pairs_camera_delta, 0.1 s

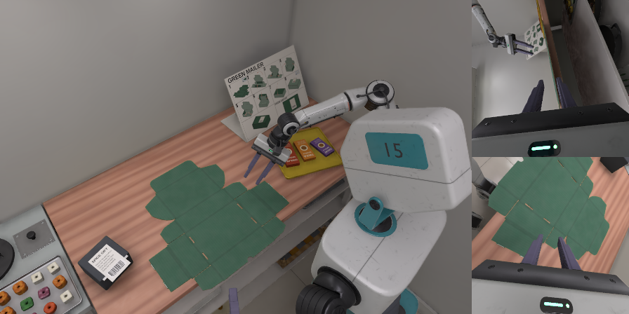R 63 76 1278, -43 72 55, -85 -52 1, 40. L -9 435 1079, -10 -71 70, -3 70 71, 34. Base. Camera 1108, 0 -67 -74

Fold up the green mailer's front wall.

R: position x=+0 y=+0 z=+0 | L: position x=+1 y=+5 z=+7 rotation rx=+2.4 ry=+1.0 rz=-1.9 | base forward=+0 left=+0 turn_left=+0.0
